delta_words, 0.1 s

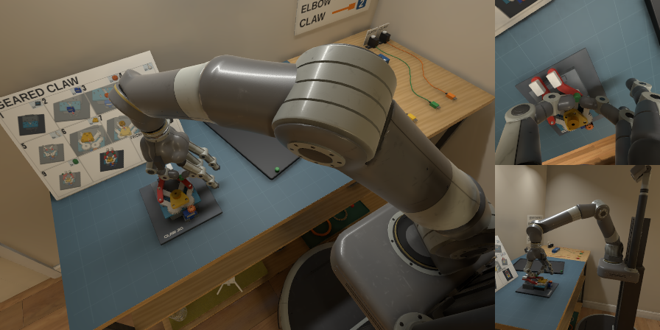R -207 607 418, 7 100 0, 100 -7 1, 6, tips 0 -16 158, 30 94 176, 0 13 160, -30 95 176. Base. Camera 1474, -3 80 60, 100 4 0

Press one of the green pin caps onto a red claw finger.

R right 1 down 3 near 1 tipaway 0 close 6t500510494i500501500m500483490r500500500 B500500500
